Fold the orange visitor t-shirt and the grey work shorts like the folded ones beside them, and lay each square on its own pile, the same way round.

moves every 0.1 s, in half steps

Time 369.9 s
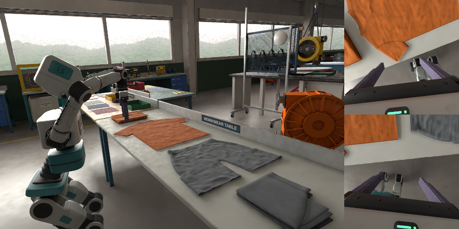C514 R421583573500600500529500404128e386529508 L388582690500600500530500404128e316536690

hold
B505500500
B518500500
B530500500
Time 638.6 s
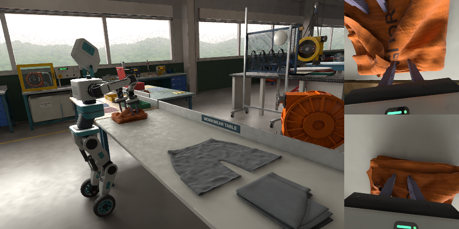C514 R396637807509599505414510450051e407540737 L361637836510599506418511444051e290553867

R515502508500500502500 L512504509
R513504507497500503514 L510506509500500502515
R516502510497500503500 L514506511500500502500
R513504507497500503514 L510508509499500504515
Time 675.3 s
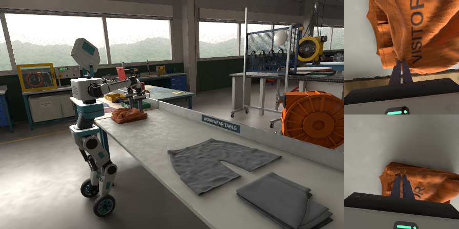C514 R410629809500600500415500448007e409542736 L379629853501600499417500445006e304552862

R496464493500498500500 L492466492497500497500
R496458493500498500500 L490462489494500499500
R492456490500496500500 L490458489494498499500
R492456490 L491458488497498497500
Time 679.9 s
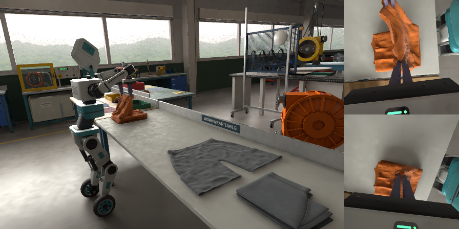C514 R392585790500600500417500444007e408516716 L362589829512597479418498443006e284538867

R524526510 L525524506
R524530510 L525526508
R526530510 L525526508
R524530510 L523526507
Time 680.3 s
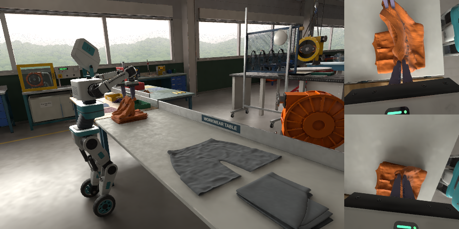C514 R398592792500600500417500444007e410520717 L368595831512597479417498444006e288541867

R524530510 L523528507
R522530511 L522528509
R522530511 L521528509e513504497
R522530511 L521528509500500498500
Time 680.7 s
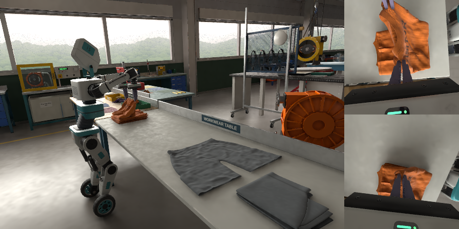C514 R403599794500600500417500444007e411524719 L372601833512597479417498444006e292543866

R521530509 L521528509
R520532511 L522530509
R520532511e501512513 L521530509
R520532511 L521530509
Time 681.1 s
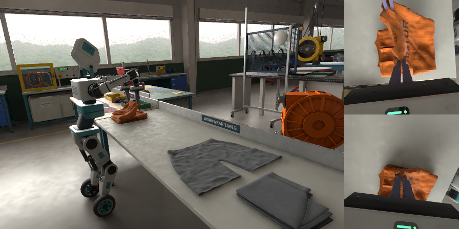C514 R407605797500600500417500444007e411528722 L377607835512597479417498444006e295545865

R518532510 L520530511
R519530508 L516530510
R517526508 L515526508
R511520507 L513522505
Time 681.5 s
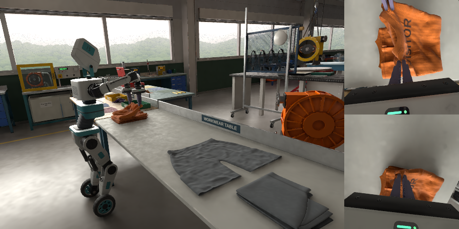C514 R411612798500600500417500444007e412532724 L381613836512597479417498444006e298549865

R509518506 L509516504
R507512504 L505512503
R504506501 L503506503
R502502500 L502502500
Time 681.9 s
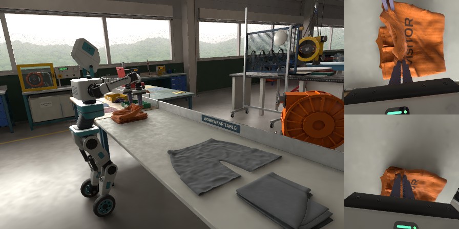C514 R412614799500600500417500444007e412533725 L382616837513597479417499444006e299550864

hold
L500500500
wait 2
R500500502 L499500504
R499500506 L498500508501500502500
R496502509 L497500512503500503500
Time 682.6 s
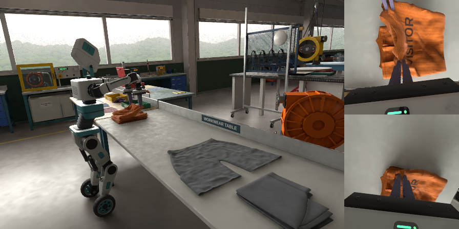C514 R412614800500600500417500444007e412534726 L382616838512597480417498444006e299550864

R495502513 L496502518505502503500
R496504518 L493504523507500504500
R495504519500498502500 L494506527509500504500
R498506518 L496508528509500506500
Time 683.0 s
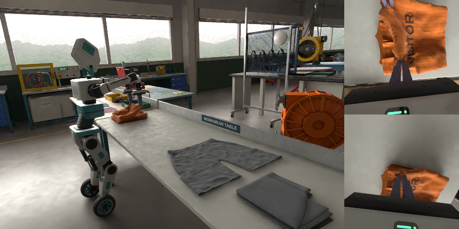C514 R411615803500600500418500443007e411535729 L381617843509598485417499444006e300549864

R498508518 L496510526509500506500
R501512515 L498512524509500506500
R503516513 L501514523509500504500
R506522512 L506520520509500504500
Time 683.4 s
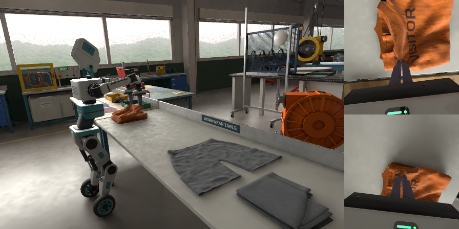C514 R411617807499600500418499443007e409537733 L380619848505599491417499444006e302549863

R508528510 L506524518509500506500e519496490
R506532508 L506526518511500507500
R504534507 L507526514509500504500
R503532505500500498500 L502528509507500504500
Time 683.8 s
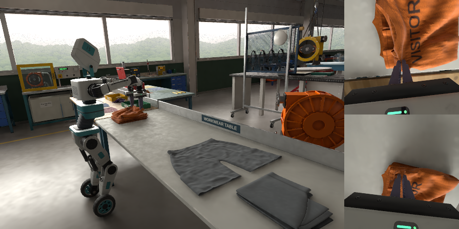C514 R412624809499600500418499443007e409541735 L382625851501600498417499444006e307550861

R502532500 L499528506
R500528500 L499524504
R499526498 L498522501
R497524497 L496520501502500500500
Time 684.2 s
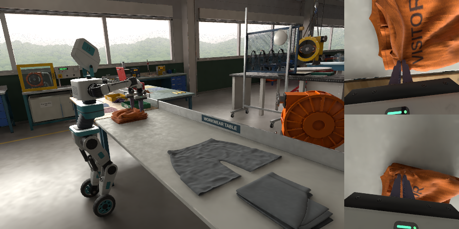C514 R412630809500600500418500443007e409544736 L381630852500600499417499444006e308552860

R497518497 L496516499
R499512498 L498510500
R499508496 L498508500
hold
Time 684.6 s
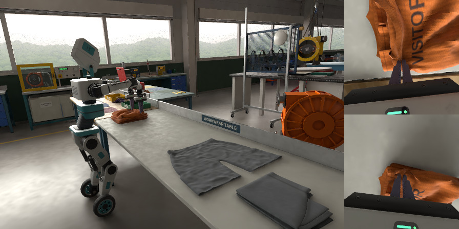C514 R411633808500600500418500443007e409546736 L381633852500600500417500444006e307553860

R500502498
hold
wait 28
R500504500500502498500 L501504502500500498500
R502508500501504496500 L501508502503500495500
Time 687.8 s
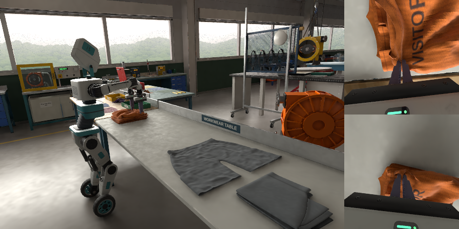C514 R412634808501600501417501444007e409546736 L381634852501600500417501444006e307554860

R501510502501504494500 L500510502506500493500
R500508502503504495500 L500508500506500493500
R500504500503504495500 L500506500
R500500498500502498500 L500502500500500498500
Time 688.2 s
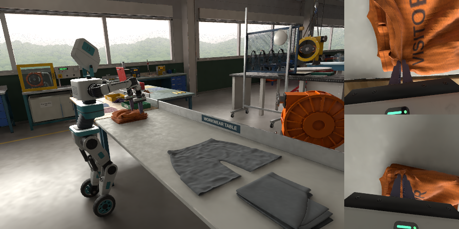C514 R412635809505600503416506447007e409545735 L381635852505600503417506444006e305554862

L500502502
R500502500 L500504502
R500504500
L501504502
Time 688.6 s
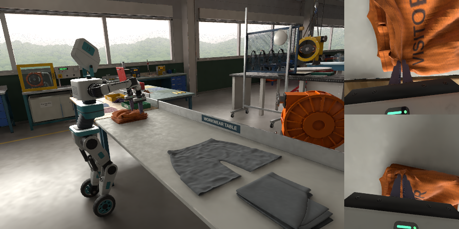C514 R412635809504600503416505447007e409545735 L381635852505600503417506444006e305554862

hold
R502504500 L500504500
hold
hold
hold
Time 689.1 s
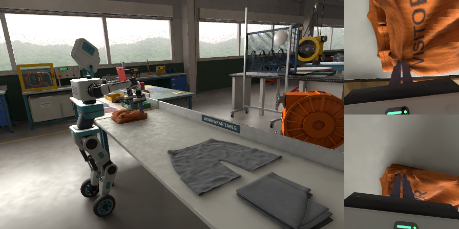C514 R412635809504600503416505447007e409546735 L381635852505600503417506444006e305554862

R502502500498500500507 L503502503500498502508
R506502501498500501517 L507502506499498504518
R507502504 L509502506497500503500
R509502506500500502529 L511502507498500501530
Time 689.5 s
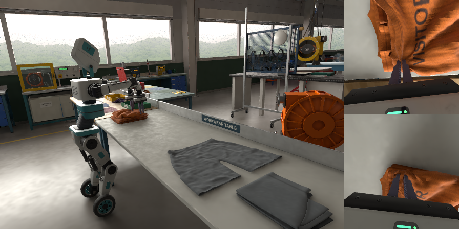C514 R413636809504600502416504447024e409546736 L382636853503600502418504443016e307555861

R510500509500500502500 L510502509500500502500
R513500507500500502512 L510500509500500502512
R513500507 L513500507
R510500509500500500512 L513500507500500500512
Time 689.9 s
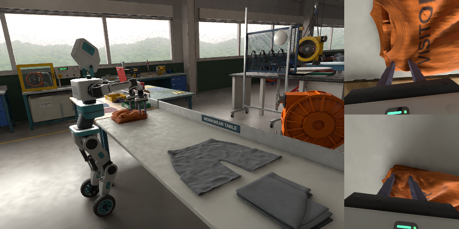C514 R415636811502600501416502447048e408548738 L385636855502600501418502443048e309555859

R510498509 L513500507
R510500509500500500511 L511500507500500500512
R513500507 L511500507
R513500507500500500513 L511500507500500500512
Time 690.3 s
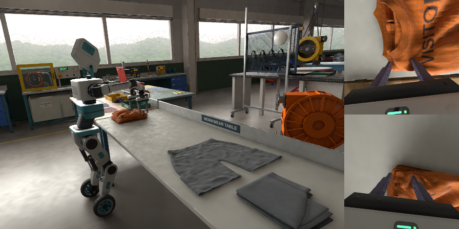C514 R418636812502600501416502447071e407549740 L387636856502600501418502443072e312556858

R513500507 L512500509
R511500507500500498512 L512500509500500498512
R512500509 L511500507
R510500509 L509500506
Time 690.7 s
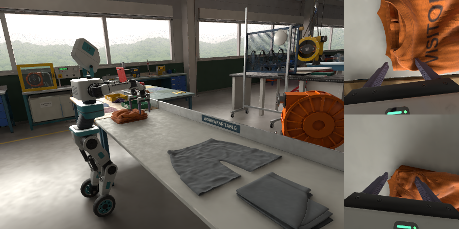C514 R420635814503600501416503447096e406550741 L390635858502600501418503443096e314556856

R507500504 L507500506
R504500501500500500500
hold
hold
